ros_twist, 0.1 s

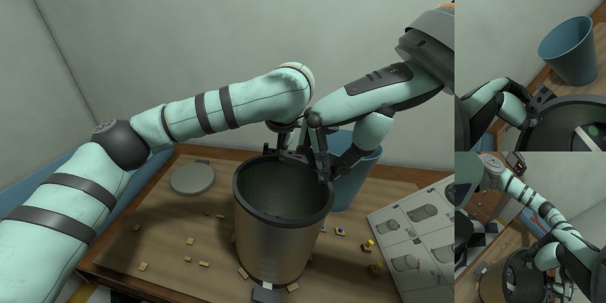R 359 -38 1194, 0 -1 -100, 12 99 -1, 0, tips 12 34 104, 18 41 105, 4 41 105. L 569 -3 1072, -1 0 -100, -100 4 1, 26, tips 12 -20 104, 16 -58 105, 3 -58 105. Base. Camera 184 24 1333, 79 24 -56, 26 -96 -5

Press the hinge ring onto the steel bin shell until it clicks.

right_twist: {linear: {x: 0.021, y: 0.109, z: -0.185}, angular: {x: -0.01, y: 0.03, z: 0.28}}
right_gripper: {position: 0.000}
right_thumb: {thumb_x: 0.000, thumb_y: 0.000, thumb_z: 0.000}
right_index: {index_x: 0.000, index_y: 0.000, index_z: 0.000}
right_middle: {middle_x: 0.000, middle_y: 0.000, middle_z: 0.000}
left_twist: {linear: {x: 0.000, y: 0.000, z: 0.000}, angular: {x: 0.00, y: 0.00, z: 0.00}}
left_gripper: {position: 0.011}
left_thumb: {thumb_x: 0.000, thumb_y: 0.000, thumb_z: 0.000}
left_index: {index_x: 0.000, index_y: 0.000, index_z: 0.000}
left_middle: {middle_x: 0.000, middle_y: 0.000, middle_z: 0.000}
cmd_vel: {linear: {x: 0.000, y: 0.000}, angular: {z: 0.00}}
